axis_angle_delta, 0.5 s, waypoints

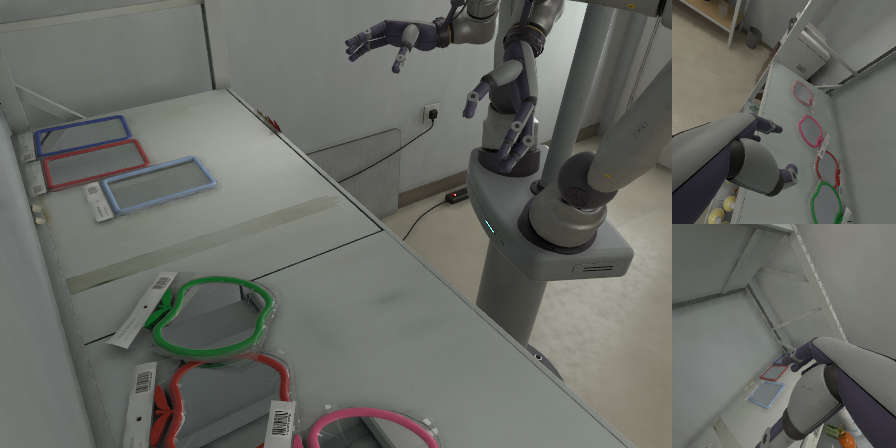R 406 -72 256, 72 59 -37, 67 -73 14, 106, tips 16 -12 136, 28 115 137, 6 116 138, -18 116 134. L 311 307 294, 89 27 -37, 44 -72 53, 75, tips 24 -48 133, 30 -131 130, 5 -148 126, -20 -140 123. Camera 591 1063 666, -7 -80 -60, -100 9 0

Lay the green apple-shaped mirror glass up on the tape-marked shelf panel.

left gripper: 6.2; thumb: 0.3 -2.4 -1.2; index: 0.2 -1.2 -0.9; middle: 0.0 -1.0 -0.6; ring: -0.1 -0.2 -0.1
